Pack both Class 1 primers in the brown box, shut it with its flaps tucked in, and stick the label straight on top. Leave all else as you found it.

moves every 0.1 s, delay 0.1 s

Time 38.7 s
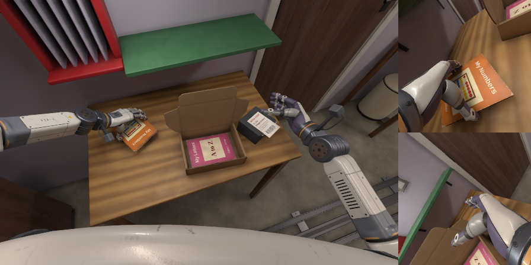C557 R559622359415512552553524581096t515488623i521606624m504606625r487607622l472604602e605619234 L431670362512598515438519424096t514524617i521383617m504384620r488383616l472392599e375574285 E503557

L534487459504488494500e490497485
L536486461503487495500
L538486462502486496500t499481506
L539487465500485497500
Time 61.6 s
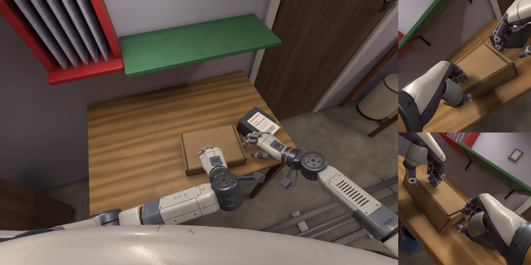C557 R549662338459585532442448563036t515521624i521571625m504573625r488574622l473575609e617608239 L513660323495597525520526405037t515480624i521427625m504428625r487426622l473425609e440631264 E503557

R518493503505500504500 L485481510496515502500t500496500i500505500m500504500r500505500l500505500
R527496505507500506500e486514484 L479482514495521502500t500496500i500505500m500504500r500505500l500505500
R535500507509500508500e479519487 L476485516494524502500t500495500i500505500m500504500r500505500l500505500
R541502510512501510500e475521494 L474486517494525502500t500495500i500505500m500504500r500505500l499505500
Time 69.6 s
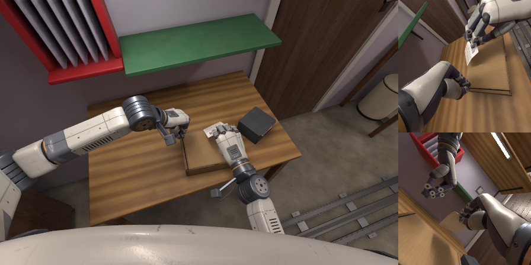C557 R513640339481550584466416542000t515543624i522553626m505554625r488550621l473550609e548631210 L483645341500600500426500433000t513460624i522451625m504450625r487449622l473447609e393600286 E503557

hold
hold
hold
hold
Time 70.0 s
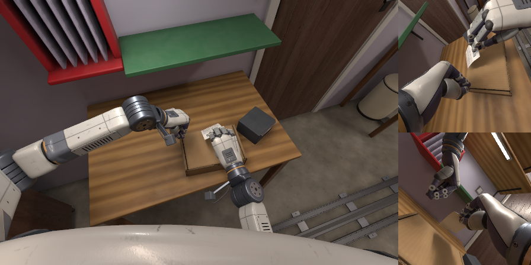C557 R512641339482550585466416542000t515543624i522553626m505554625r488550621l473550609e545630209 L483645341500600500426500433000t513460624i522451625m504450625r487449622l473447609e392600286 E503557

hold
Re507501501
Re511502502
R500499501498501501500 Lt501497499
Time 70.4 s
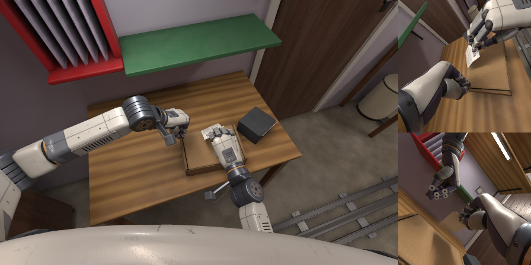C557 R512641339482550585466416542000t515543624i522553626m505554625r488550621l473550609e548631209 L483645341500600500426500433000t513460624i522451625m504450625r487449622l473447609e392600286 E503557

R499498501493503503500
R499497502489506505500
R500496502487507506500e542504517
R500497501486507507500e540503522
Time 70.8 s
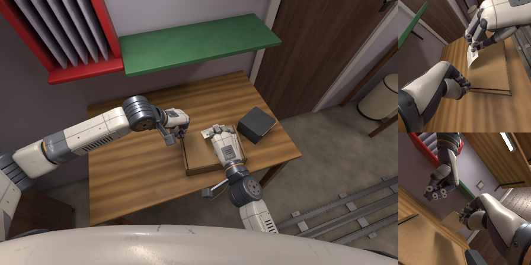C557 R512640340484560579475421555000t515543624i522553626m505554625r488550621l473550609e560632214 L483645341500600500426500433000t513460624i522451625m504450625r487449622l473447609e392600286 E503557

R500498501486507506500e534502524
R500499500490506505500e518501515
R500502498498504505500e498500498
R501503497505503505500
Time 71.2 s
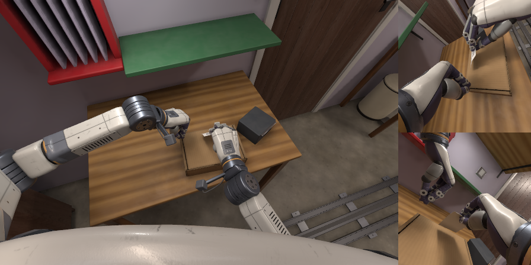C557 R512640339484568572486427566000t515543624i522553626m505554625r488550621l473550609e568632219 L483645341500600500426500433000t514460624i522451625m504450625r487449622l473447609e392600286 E503557

R501504497508502503500t501512495i498490496m500496498e464497475
R500508496507501502500e480497485
R499509496506500501500e517499504
R501506497509500502500e540500517
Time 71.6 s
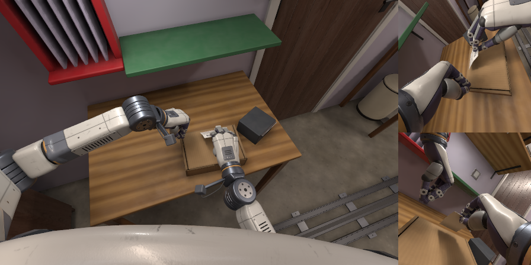C557 R512643338484560578489420559000t515543624i521553626m504554624r488550621l473550609e563632214 L483645342500600500426500433000t514460624i522451625m504450625r487449622l473447609e393600286 E503557

R503504498512501504500
R501503497509500504500
R499501498
R499500499501500500500
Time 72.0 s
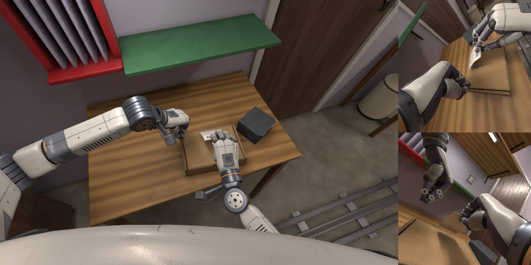C557 R512643337482550585493413550000t515542624i520553626m504554624r488550621l473550609e574631220 L483645341500600500426500433000t514460624i522451625m504450625r487449622l473447609e392600286 E503557

hold
hold
hold
R500501500 L502501501
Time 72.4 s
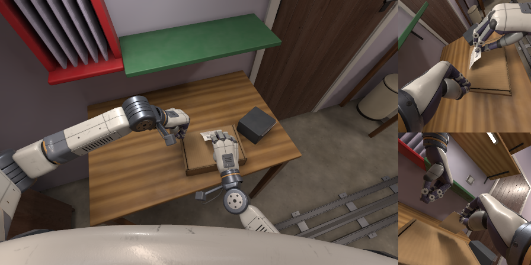C557 R512644337482550585493413549000t515542624i520553626m504554624r488550621l473550609e574631220 L483645341500600500426500433000t514460624i522451625m504450625r487449622l473447609e392600286 E503557

R500509498500499500500 L511504505
R501518496500498500500 L523508510
R502523494 L538514517
R503523492500499501500 L547518521
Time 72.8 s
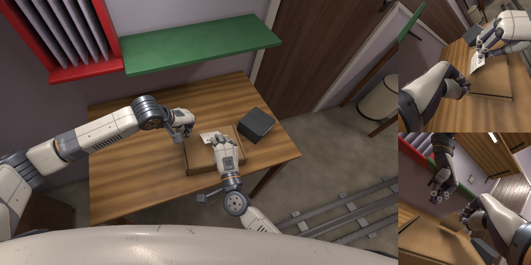C557 R513649336481550585492413549000t515542624i520553626m504554624r488550621l473550609e578631222 L491648345500600499426500433000t513460624i522451625m504450625r487449622l473447609e401603290 E503557

R502522492 L547519521
R501520492 L540518517
R501518493 L526517511i501498500
R501515494 L513517505
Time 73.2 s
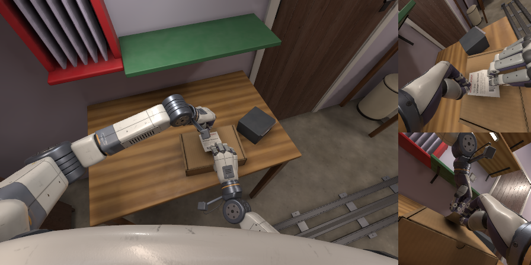C557 R513658332480550585492413549000t515542624i520553626m504554624r488550621l473550609e580630223 L507656352500600499426499433000t514460624i522451625m504450625r487449622l473447609e417608296 E503557

R501509496 L504518502
L501517500
R500501499 L500514499
L501512496
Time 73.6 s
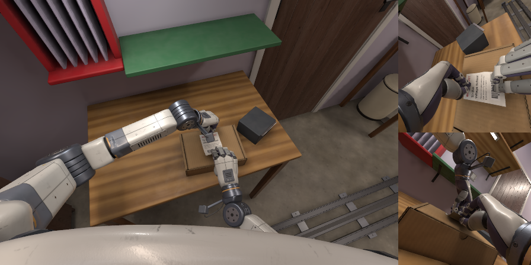C557 R513660331480550585492413549000t515542624i520553626m504554624r488551621l473550609e580630224 L509663353500600500426500433000t514460624i522451625m504450625r487449622l473447609e420610295 E503557

L502509490t501493497i500500499m500501499
L503509483t502484493i499505497m500503498
R500500500t502511496m500496498 L503506480t504476489i499509495m501505497
L503505480i498509495
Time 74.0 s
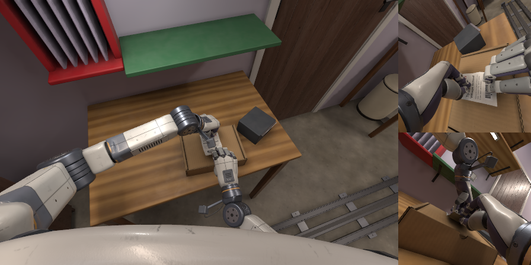C557 R513660331480550584492413549000t515542624i520553626m504554624r488550621l473550609e580630224 L510664348500600501426500433000t512456622i522454624m504450624r487449622l473447609e419612293 E503557

L502505486i498508496
Lt505479491
hold
Lm500507497
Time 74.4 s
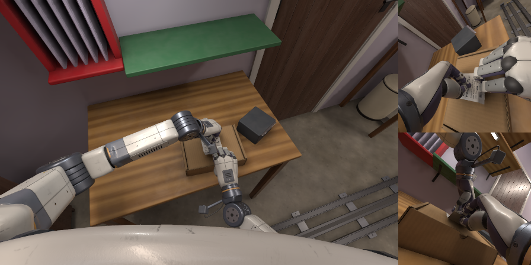C557 R513660331480550584492413549000t515542624i520552625m504554624r488552621l473550609e580630224 L511663345500600500426501433000t513453622i523455624m505448625r487449622l473447609e419613292 E503557

hold
Lt505481491i497508496
Rt501509497i500494498m500498499 Lt505481491
Rt500503499i500498499m500499499r500499500
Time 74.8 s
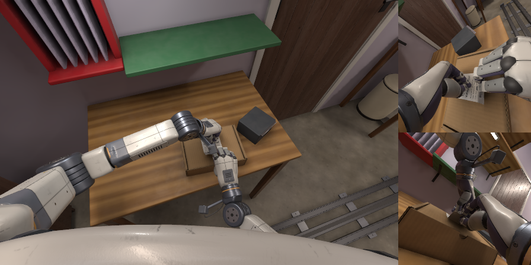C557 R513660331480550584492413549000t515542624i521552625m504554624r488552621l473550609e580630224 L511663345500600500426501433000t513452622i523454624m504448625r487449622l473447609e419613292 E503557

Rt500499500i500501500m500501500r500501500l500501500 Lt504485493i498506497m500506498
Rt500497500i500503500m500503500r500503500l500504500 Lt503493497i498502499m500504499
Rt500495500i500505500m500505500r500504500l500505500 Lt501502500i499497501m500501500
Rt500491500i500508500m500507501r500508500l499513500 Lt501502501m500501501
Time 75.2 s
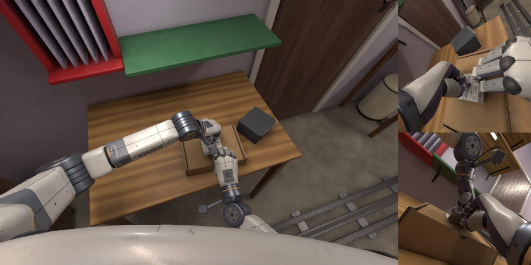C557 R513660332480550585492413549002t515539624i521555625m504557624r488554621l473553609e580630224 L511663345500600500426501433000t512454622i522453624m503448625r487449622l473447609e419613292 E503557

Rt500491500m500504501r500508500l500510500 Lt502501500i500497501
Rt500492500i500504500m500502501l500506500 Lt502500500m500500501
Rt500494500m500501500l500503500 L498506499i501497501
Rl500501500 Lt501500500
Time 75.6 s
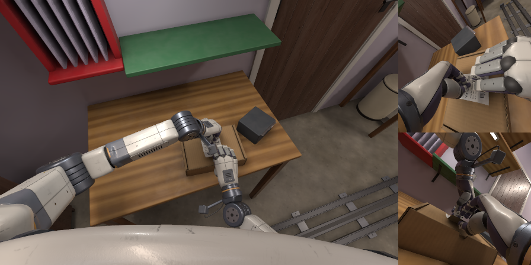C557 R513660331480550584492413549016t515530624i521561625m504561625r488562621l473563609e580630224 L511663345500600501426501433000t512455622i522453624m503448625r487449622l473447609e419613292 E503557

hold
Lt501501500
Rt501501500 Li501497502m499499501
hold
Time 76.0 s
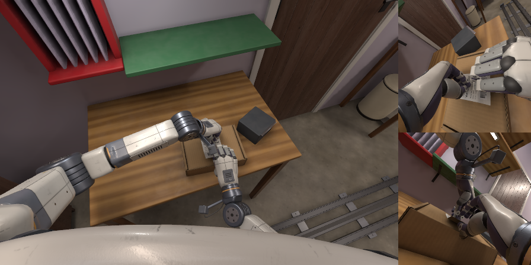C557 R513660331480550584492413549018t515529624i521561625m504561625r488562621l473564609e580630224 L511663345500600501426501433000t512456622i522452624m503448625r487449622l473447609e419613292 E503557

Rt501502500 Lt501501500
Rt500502500
Rt500502501
Rt500502501
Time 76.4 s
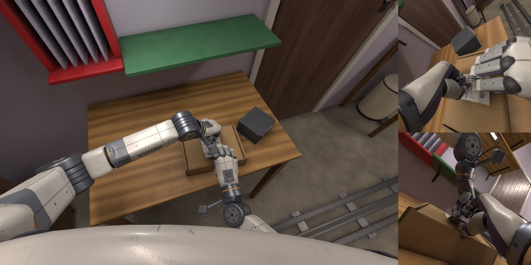C557 R513660331480550584492413549015t515531624i521561625m504561625r488562621l473564609e580630224 L511663345501600500426501433000t512456622i522453625m503448625r487449622l473447609e419613292 E503557

Rt500502501
R500501502
hold
hold
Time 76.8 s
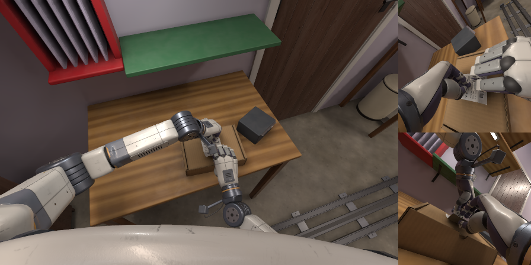C557 R513660332480550584492413549012t515534625i521561625m504561625r488562621l473564609e580630224 L511663345501600500426501433000t512456622i522452625m503448625r487449622l473447609e419613292 E503557

Rt500498500 Li502496502m500499501
hold
R500501500
R500501498t500498500
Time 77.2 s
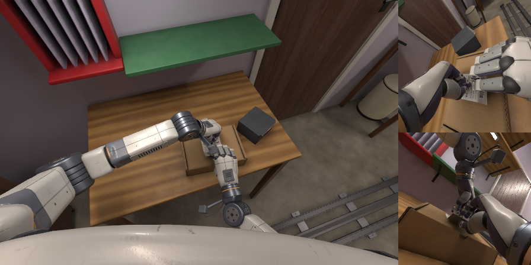C557 R513660332480550584492413549013t515533625i521561625m504561625r488562621l473564609e580630224 L511663345501600501426501433000t512456622i523452625m503448625r487449622l473447609e419613292 E503557

R501500496t500498500
R501499495 Lm500499501
R500500501 L500500500500500500500i501496501
Rt500502499 Lm500499501
